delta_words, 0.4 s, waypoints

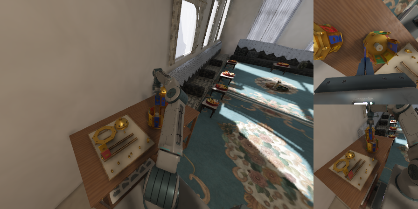R 15 532 799, 1 100 1, -4 1 -100, 3. Base. Camera 795, 1 61 79, 100 -1 0

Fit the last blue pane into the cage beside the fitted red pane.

R down 65 near 1 close 3 B500500500
